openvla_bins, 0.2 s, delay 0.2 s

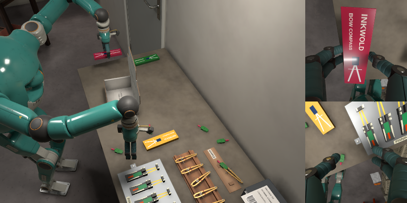R -78 179 1010, 1 69 72, -3 72 -69, 63, tips 0 -41 146, 12 40 147, -12 40 147. L -260 -282 1501, 1 69 72, 28 69 -67, 45, tips 0 31 145, 12 -31 146, -12 -31 146. Base. Camera 986, -1 -69 -72

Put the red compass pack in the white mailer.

128 128 128 128 128 128 129 128 128 128 128 128 128 128 128 128 131 139 112 130 159 161 60 128 128 128 128 128 128 128 128 128 128 128 128
